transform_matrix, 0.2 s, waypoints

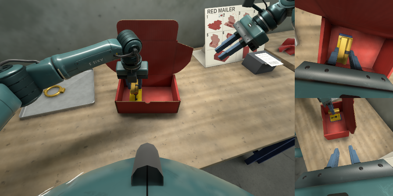R 567 -266 1003, 8 61 -78, 99 0 10, 30. L 541 54 863, 18 0 -98, 1 -100 0, 33. Base. Head 0 48. Camera 109 0 1266, 67 0 -74, 0 -100 0
right matrix: -0.063 0.995 0.082 0.567 0.789 0.000 0.615 -0.266 0.612 0.103 -0.784 1.003; gripper: 0.030
left matrix: 0.984 0.010 0.178 0.541 0.010 -1.000 0.003 0.054 0.178 -0.001 -0.984 0.863; gripper: 0.033
base: 0.000 0.000 0.000
head: -0.001 0.837

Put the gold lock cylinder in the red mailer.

right matrix: -0.064 0.995 0.082 0.567 0.789 0.000 0.615 -0.266 0.612 0.104 -0.784 1.003
left matrix: 0.983 0.014 0.181 0.540 0.013 -1.000 0.007 0.054 0.181 -0.005 -0.983 0.825; gripper: 0.028
head: 0.011 0.823
